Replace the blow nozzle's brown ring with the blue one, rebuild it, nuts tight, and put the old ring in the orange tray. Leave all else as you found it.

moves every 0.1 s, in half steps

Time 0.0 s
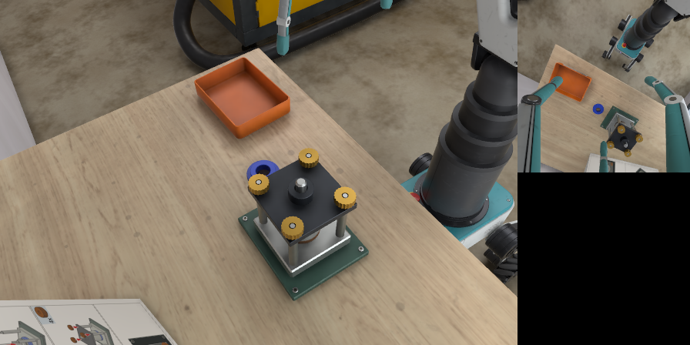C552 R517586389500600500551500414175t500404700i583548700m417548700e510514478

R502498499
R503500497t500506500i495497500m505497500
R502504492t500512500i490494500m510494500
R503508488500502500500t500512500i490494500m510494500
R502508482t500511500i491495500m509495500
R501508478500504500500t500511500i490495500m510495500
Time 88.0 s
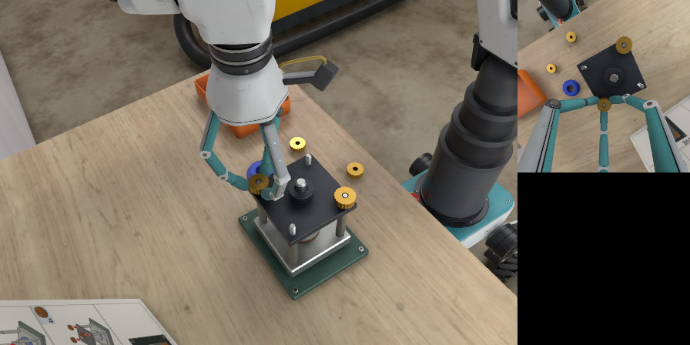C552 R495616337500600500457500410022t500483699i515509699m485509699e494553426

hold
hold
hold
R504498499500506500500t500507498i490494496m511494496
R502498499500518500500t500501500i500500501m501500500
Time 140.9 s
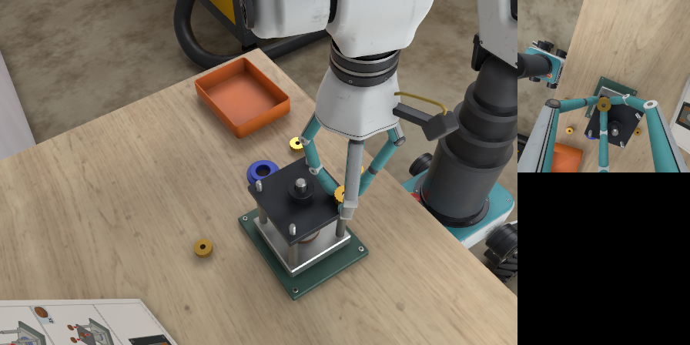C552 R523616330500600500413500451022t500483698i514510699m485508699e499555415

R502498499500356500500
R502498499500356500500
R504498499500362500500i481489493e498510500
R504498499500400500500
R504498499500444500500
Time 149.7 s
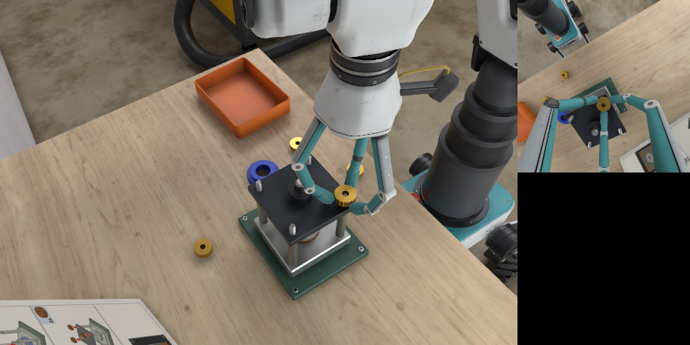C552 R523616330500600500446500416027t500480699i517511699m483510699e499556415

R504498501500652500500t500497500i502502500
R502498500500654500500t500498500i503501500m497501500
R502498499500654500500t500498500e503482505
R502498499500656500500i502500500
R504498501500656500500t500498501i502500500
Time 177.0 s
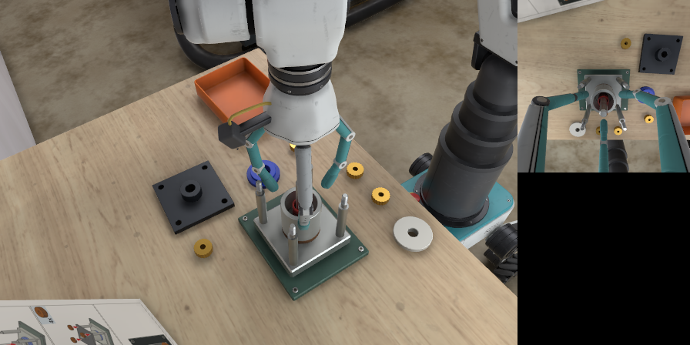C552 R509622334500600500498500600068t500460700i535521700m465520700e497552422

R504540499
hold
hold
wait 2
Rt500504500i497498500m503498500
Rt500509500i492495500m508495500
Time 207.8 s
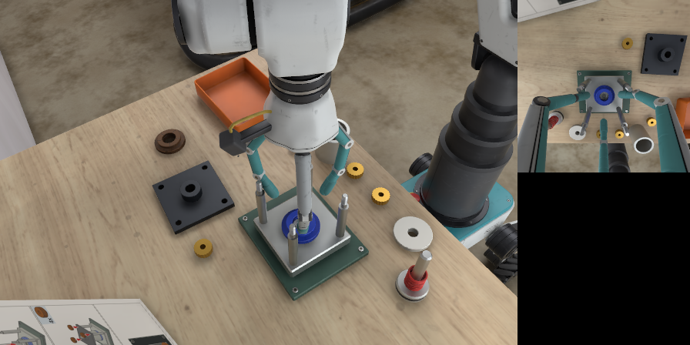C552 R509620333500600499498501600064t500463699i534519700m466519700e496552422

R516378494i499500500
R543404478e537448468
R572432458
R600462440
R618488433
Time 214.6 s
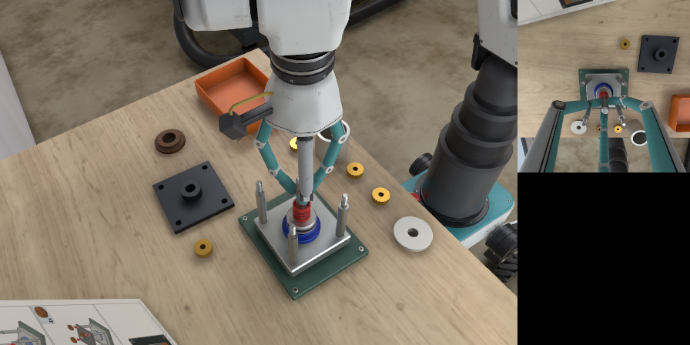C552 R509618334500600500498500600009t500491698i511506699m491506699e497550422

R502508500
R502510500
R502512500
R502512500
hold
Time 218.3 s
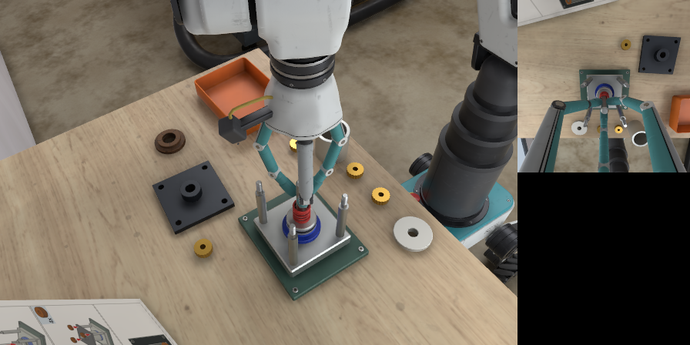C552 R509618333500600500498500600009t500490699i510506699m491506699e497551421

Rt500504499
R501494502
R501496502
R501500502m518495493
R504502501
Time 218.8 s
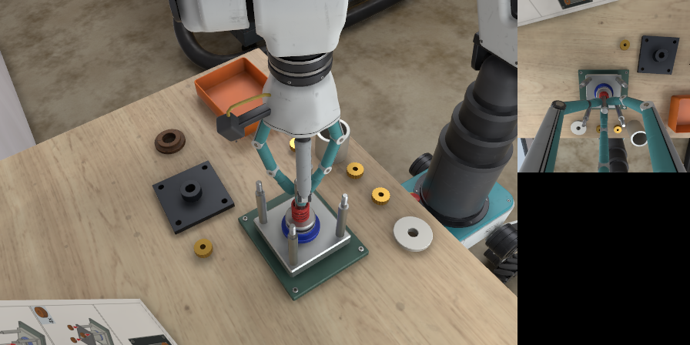C552 R509618334500600500498500600009t500490699i510506699m491506699e497551422

R504504501
R502506500
R502504499
R502502500
R503500503
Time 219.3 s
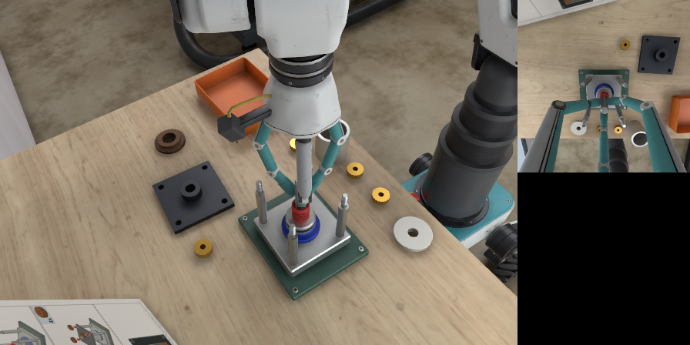C552 R509618334500600500498500600009t500490699i510506699m491506699e497551422

hold
R503498503
R505496503
R506498501
R506498500
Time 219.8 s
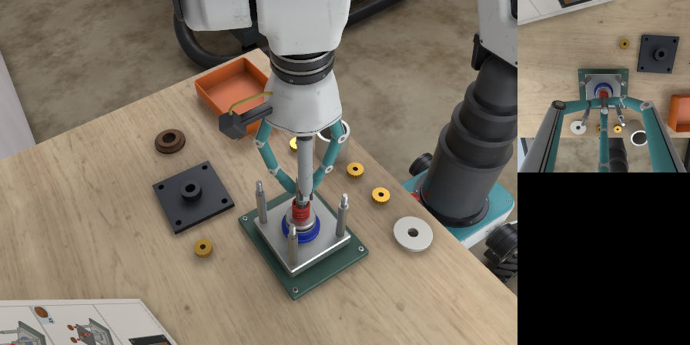C552 R509618334500600500498500600009t500490699i510506699m491506699e497551423

R509496498
hold
R505498497
R502500499
R502502499
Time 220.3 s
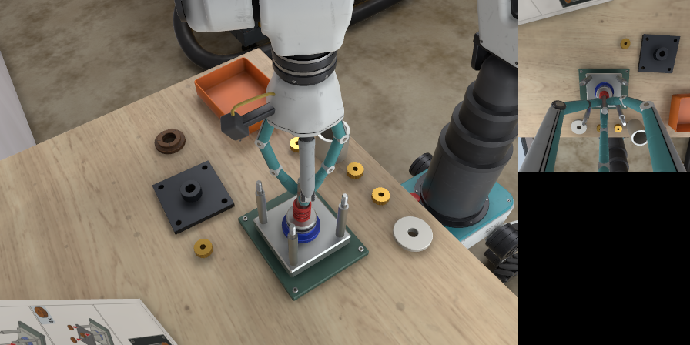C552 R510618334500600500498500600009t500490699i510506699m491506699e497551422

hold
R504502501
hold
R504500499
R505498497
hold
R505496497
R505496497
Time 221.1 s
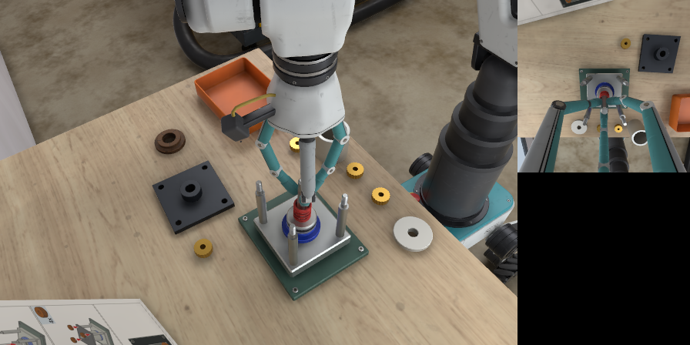C552 R510618334500600500498500600009t500490699i510506699m491506699e497551422

R505496497
R503494495
hold
R503498497
R503500497
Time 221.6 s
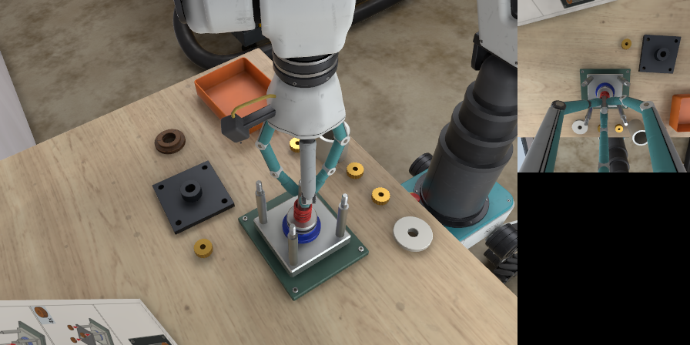C552 R510618333500600500498500600009t500490699i510506699m491506699e497551421

R502504499
R502504499
R502506499
R504506501
R504504501
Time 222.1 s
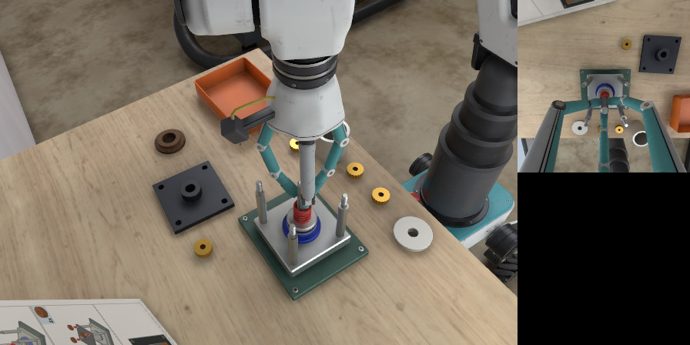C552 R510618333500600500498500600009t500490699i511506699m491506699e497551421

R502500499i482496494
Rm517495494
hold
hold
R502502499
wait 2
R500500498
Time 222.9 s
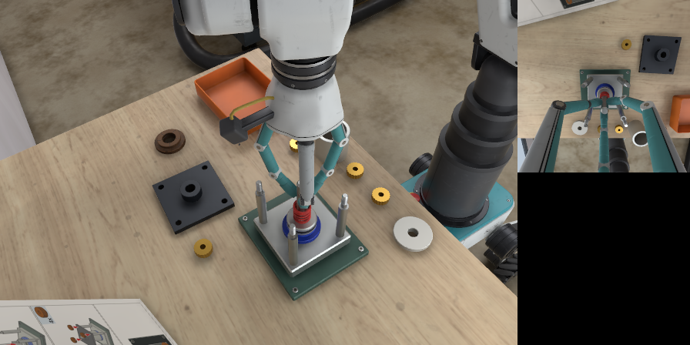C552 R509618333500600500498500600009t500491699i510506699m491506699e497551421

hold
R500498500
R498496500
hold
R500496502
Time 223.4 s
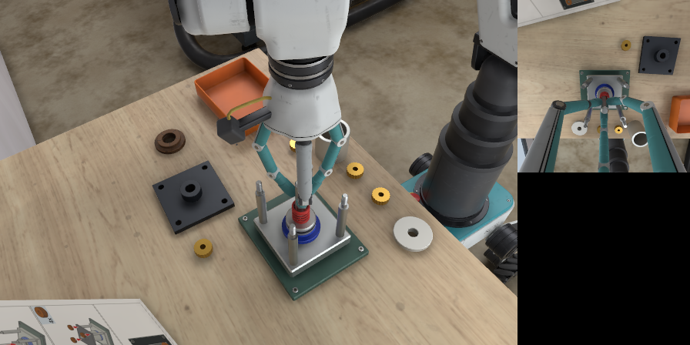C552 R509618333500600500498500600009t500491699i510507699m491506699e497551421

R499496504
hold
R501500502
R502502500
R502504499
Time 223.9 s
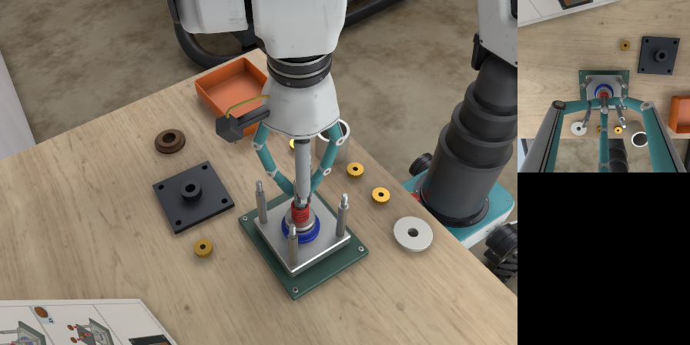C552 R509618333500600500498500600009t500490699i510507699m491506699e497551422

R502504499
R502504500
R502502500
R501500502
R500500500
hold
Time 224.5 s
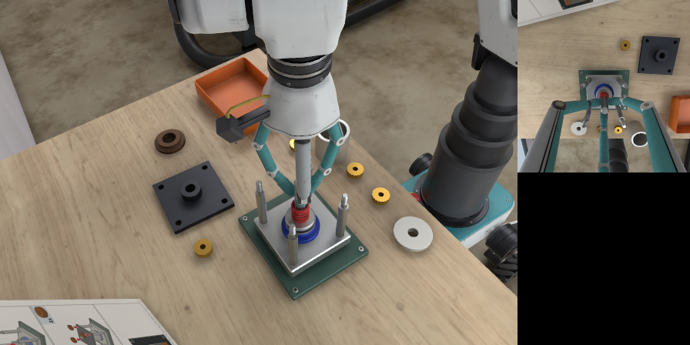C552 R509618333500600500498500600009t500490699i510506699m491506699e497551422

hold
R502502499
R504504499
R504502501
R503500505
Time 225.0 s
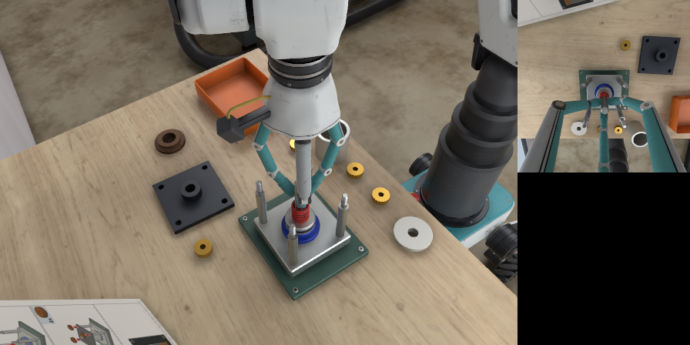C552 R509618333500600500498500600009t500490699i510506699m491506699e497551422

R501500504
R502500500
R502502499
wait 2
R502504500
R503502503
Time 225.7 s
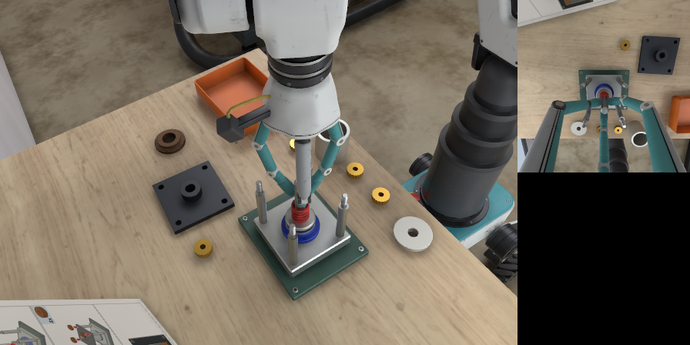C552 R509618333500600500498500600009t500490699i510506699m491506699e497551422

R503500505
R503500503
R502502500
R502502499
hold
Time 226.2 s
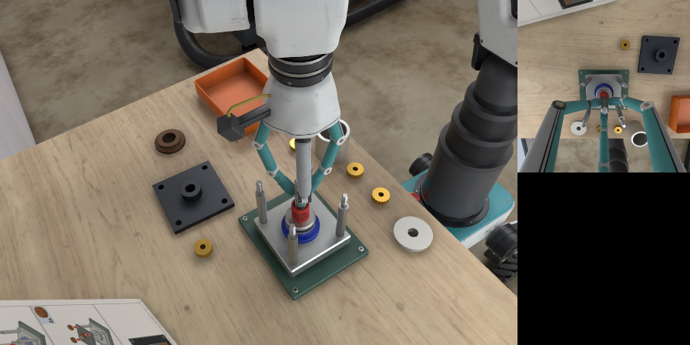C552 R509618334500600500498500600009t500490699i510506699m491506699e497551422

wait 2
R505498503
R507498506
R507498506
R507496504
hold
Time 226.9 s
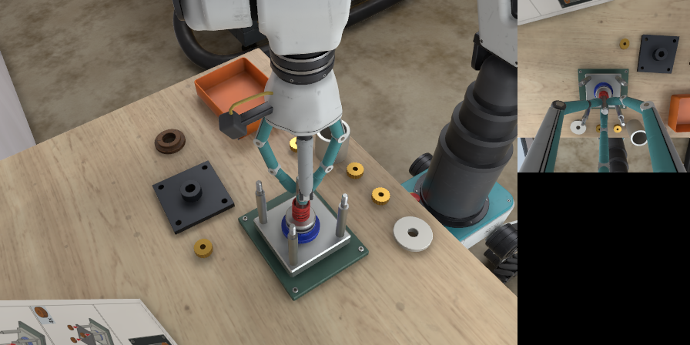C552 R509618334500600500498500600009t500490699i510506699m491506699e496551423

R507496498
R507494496
R507496498
R507500498
R504502499
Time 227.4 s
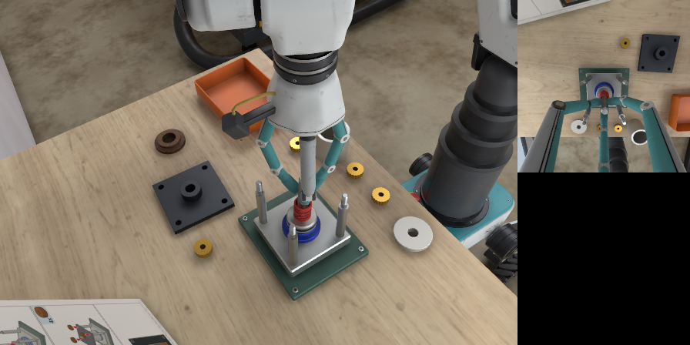C552 R510618334500600500498500600009t500490699i510507699m491506699e497551422

R504504499i483496494
R502506500
R502504500
R502502500
R504500499
R505498497
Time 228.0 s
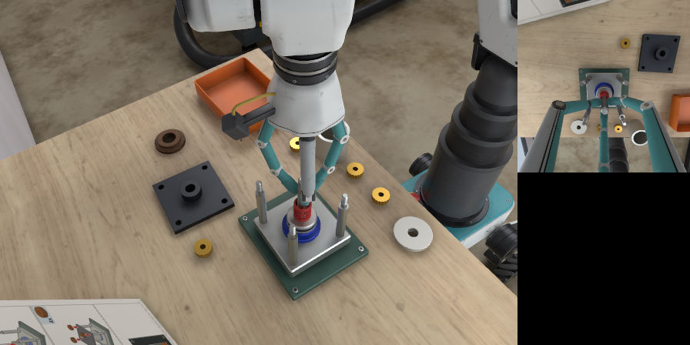C552 R510618334500600500498500600009t500490699i510507699m491506699e497551422

hold
R505496495
hold
R503496497
R501496496
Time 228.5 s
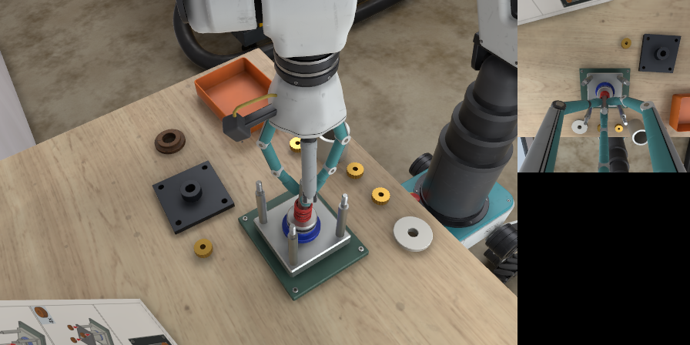C552 R510618333500600500498500600009t500490699i510507699m491506699e497551422

R501496496
R503498497m518495493
R502502499
R504504499
R504506499
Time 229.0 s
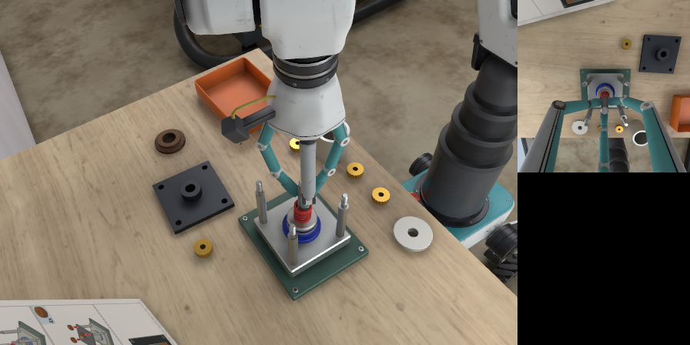C552 R510618333500600500498500600009t500490699i510507699m491506699e497551421

hold
R502504500
R502500499
hold
hold
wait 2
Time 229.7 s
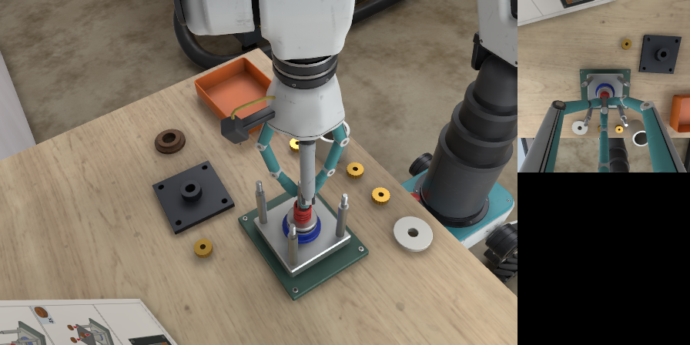C552 R510618333500600500498500600009t500490699i510507699m491506699e497551421

R502502499
hold
hold
R500500498
R501498496
R499496498
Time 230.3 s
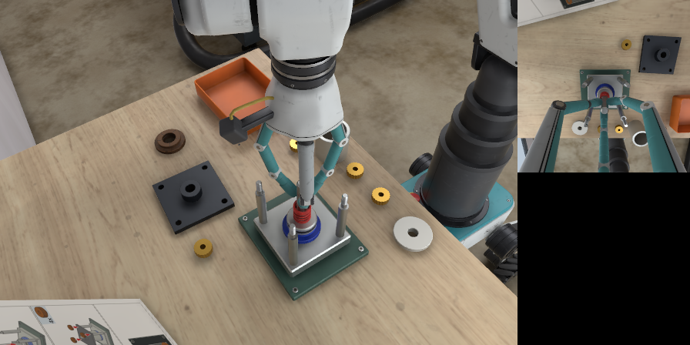C552 R509618333500600500498500600009t500491699i510507699m491506699e497551421

hold
hold
R499496504
R499496504
R500498502
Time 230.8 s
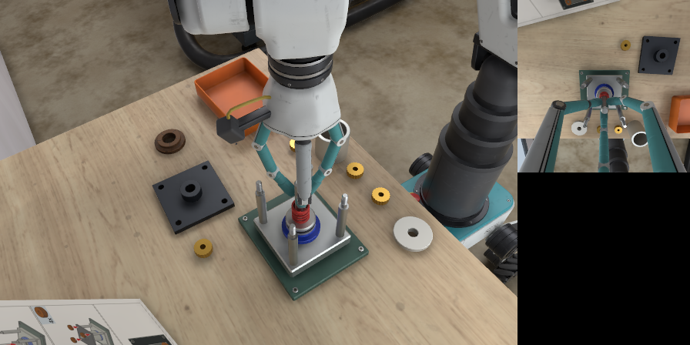C552 R509618333500600500498500600009t500490699i510507699m491506699e497551421

R500500500
R502502499
R502504499
R502506499
R502504500
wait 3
R502498499
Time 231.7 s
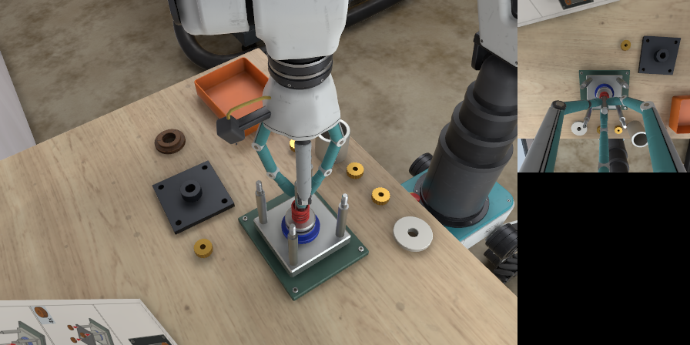C552 R509618333500600500498500600009t500490699i510507699m491506699e497552421

hold
hold
hold
hold
R502498499
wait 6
R502500500t500503499i486497496m514496495
R502504500t500501500i495499499m505498499
R502498500502500500500t500499500i501500500m499500500
R502484500i501501500m499501500
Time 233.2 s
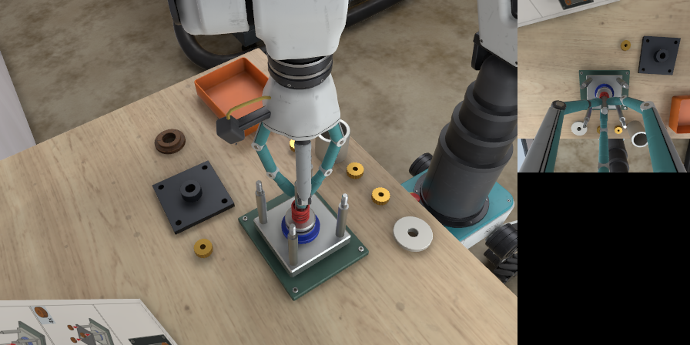C552 R509618333500600500498500600011t500490699i511507699m489506700e497552421

R502454500t500498500i502501500m499501500
R505424503t500497500i502501500m499501500
R512418519t500494500i504502500m496503500
R519434540t500489500i509505500m491506499
R529468573t500485500i513507500m487507499
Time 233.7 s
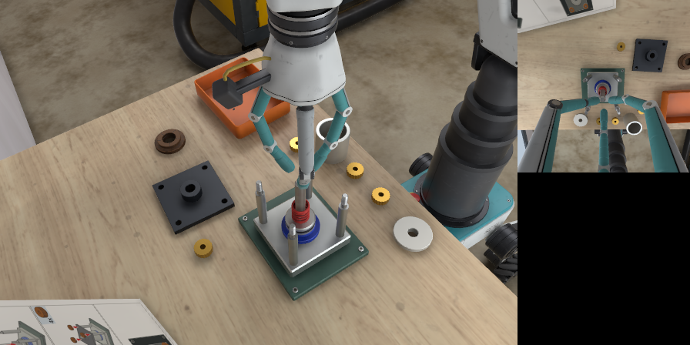C552 R510607336500600500498500600024t500482699i516510699m484510700e498546423

R540498603t500482500i516509500m485508500
R548526621t500483500i515508500m486508500
R548546628i509505500
R549562624m495503500
R547572617e470532594
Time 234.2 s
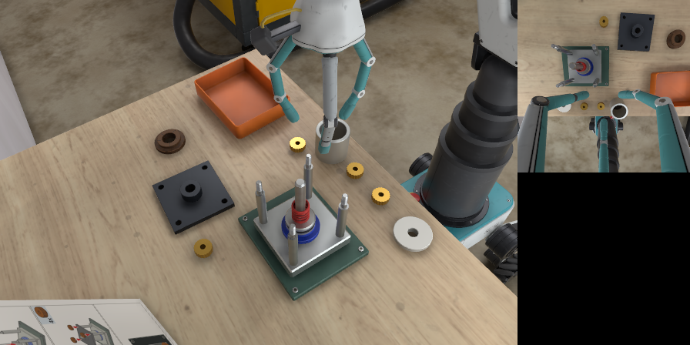C552 R518612359499600500498500600066t500460699i534520699m466520699e491547443

R542580603e476536580
R534580585e481534569
R525568558e484536548
R517550531e489530526
R509530513e495516513
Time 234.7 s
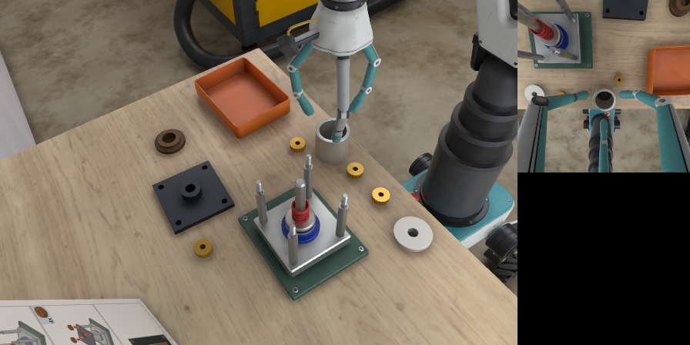C552 R524627375500600500498500600066t500460699i534520699m466520699e487554455

R505512503e499506506
Re499504504
R502500499500498500500
hold
hold
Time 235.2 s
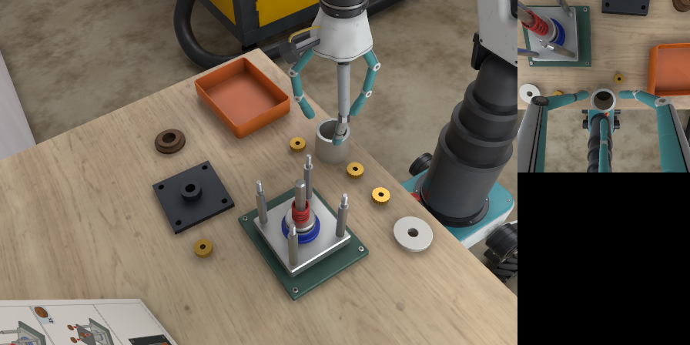C552 R524628375500600500498500600066t500460699i534520699m466520699e487554455

hold
R502518499
R502536499
R502542499
R502534500
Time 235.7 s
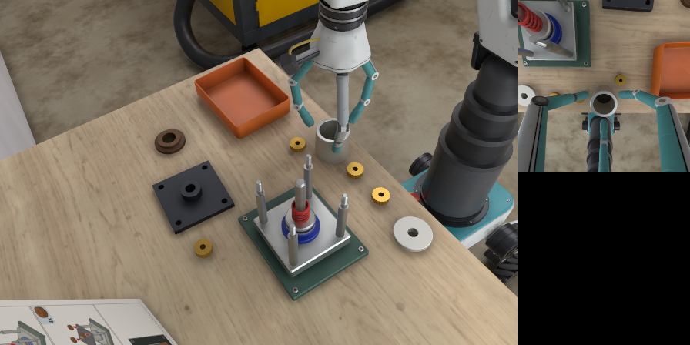C552 R524634375500600500497500600066t500460699i534520699m466520699e487557455

R504520501
hold
R504502499
hold
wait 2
Rt500505500i496497500m505497500
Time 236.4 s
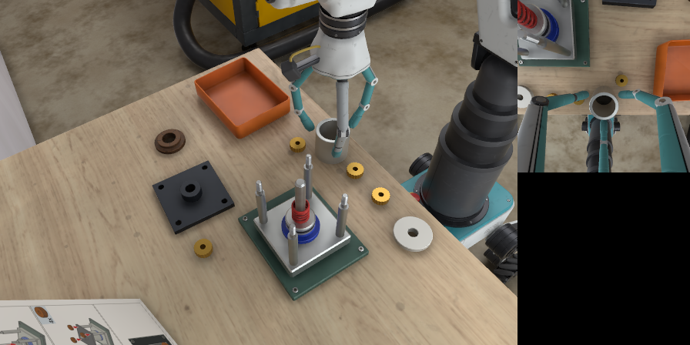C552 R524636375500600500497500600066t500460699i534520699m466520699e486558454

Rt500511500i491494500m509494500
Rt500503500i496498500m504498500
Rt500507499i490495498m509495498
Rt500510498i486492497m514492497
Ri486492497m514492497
R502488499
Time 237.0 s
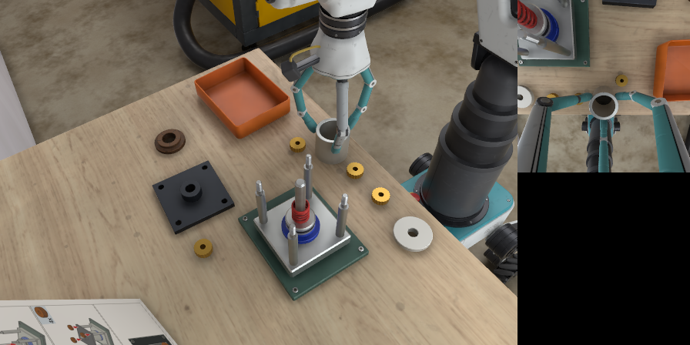C552 R524636375500600500497500600051t500468699i528516699m473516699e486558454

R500470498
R497442487
R492412473
R486392455
R482384440
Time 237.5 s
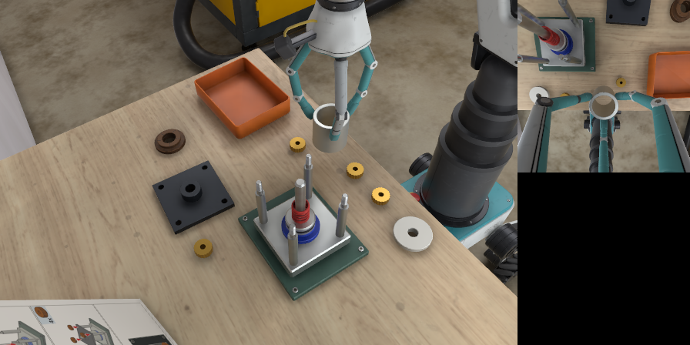C552 R522622370500600500497500600051t500468699i528516699m473516699e488553452

R479384429500502500500e525446451
R475388419
R471396412
R468402405
R468410399
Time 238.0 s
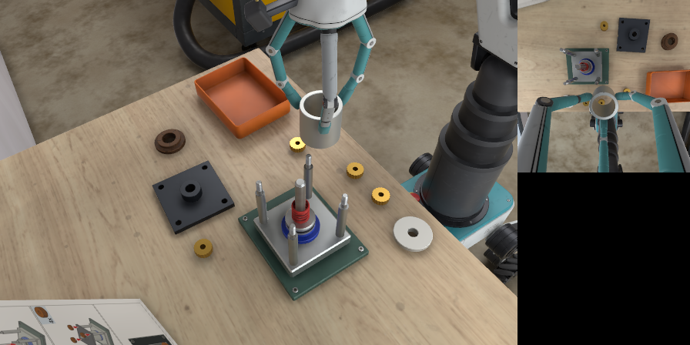C552 R516600353500600501498499600051t500468699i528516699m473516699e493543439

R467420395
R468440399
R471470410
R478512433
R487554460
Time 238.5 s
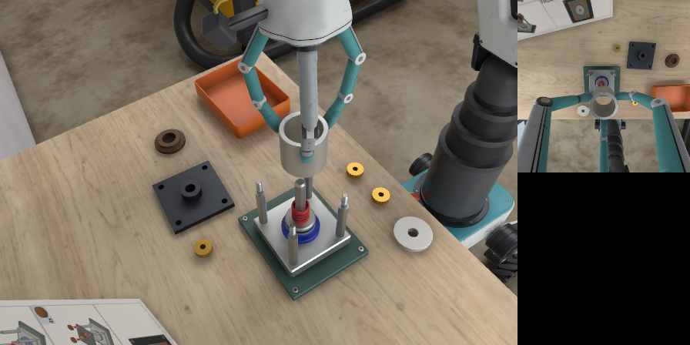C552 R510594335501600501498499600051t500468699i528516699m473516699e501540422

R495590480
R498614493
R500616498i486494497
R502600500
R504570499e488530505
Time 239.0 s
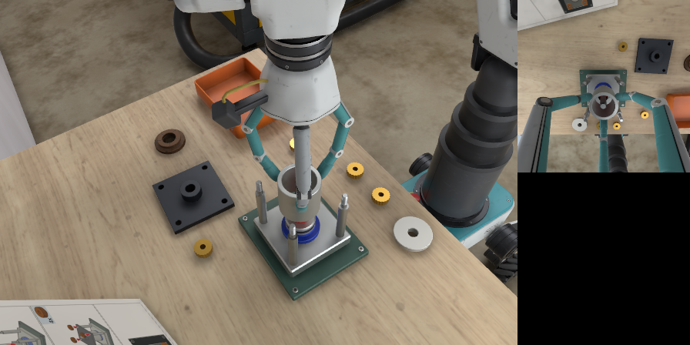C552 R508615334500600500498500600051t500468699i527516699m472516699e497550422

R506538500e495514503
Re498508501
hold
hold
R502498500
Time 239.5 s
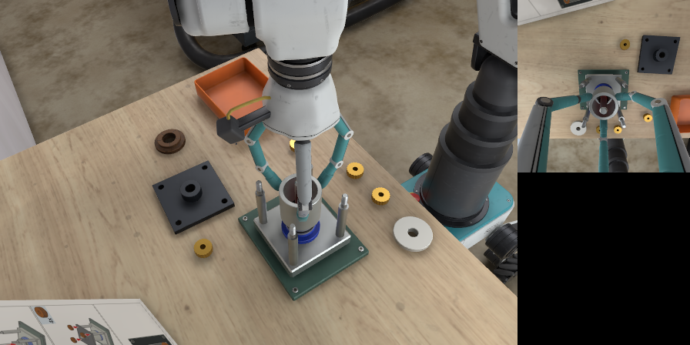C552 R509619334500600500498500600051t500468699i527516699m472516699e497552422

hold
R502500499i488493497m514493496
R502504499
R502508499
R502510499
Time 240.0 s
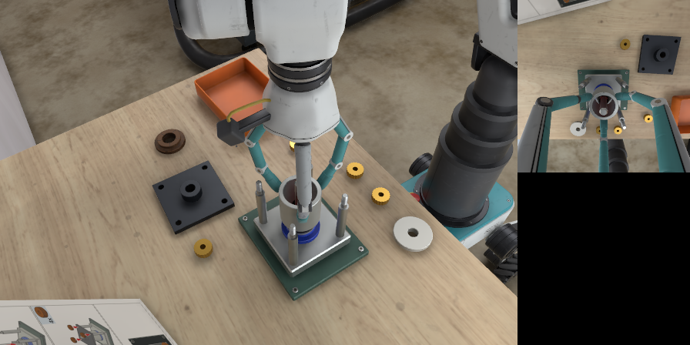C552 R509620334500600500498500600051t500468699i527516699m473516699e497552422

R502510499
R502510499
R502510500
R504510501
R502512500
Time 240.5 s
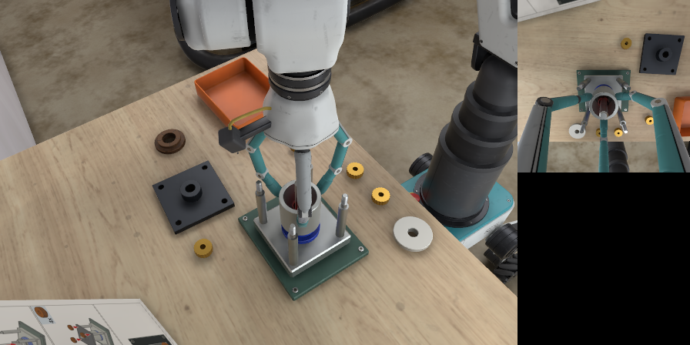C552 R509622334500600500498500600051t500468699i527516699m473516699e496553422

R502512499
R502512499
R504510499
R504510501
R504510501
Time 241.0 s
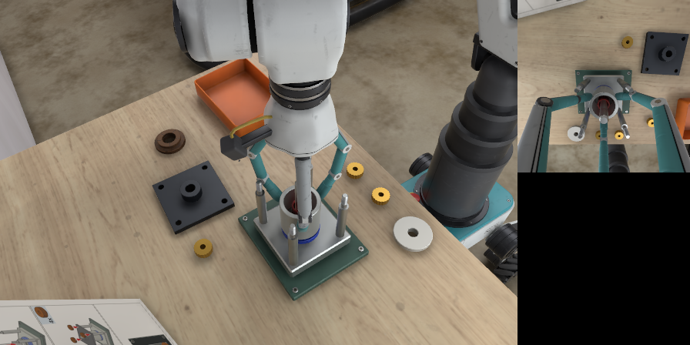C552 R509625334500600500498500600051t500468699i527516699m473516699e496555422

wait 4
R502498499t500504499i493497498m507497498
Rt500501500i500500501m500500501
Rt500499500i501500500m499500500
Rt500498500i501501500m499501500
Rt500497500i502501500m499501500
Rt500497500i502501500m498501500
Rt500495500i505503500m495503500
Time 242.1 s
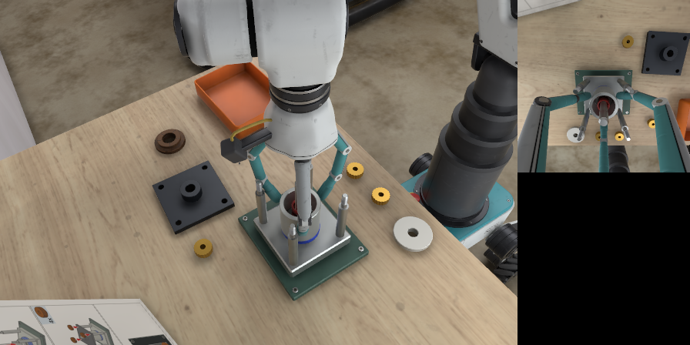C552 R509626334500600500498500600058t500464699i530518700m470518700e496555422

hold
Rt500497500
hold
R502494500
R502488500
R502466500
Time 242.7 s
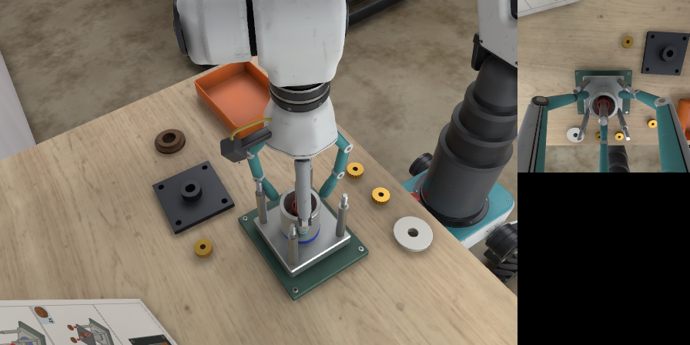C552 R509625334500600500498500600066t500461699i534520699m466520699e496555422

R504434499
R504404499
R504384499
R516386500
R535406499
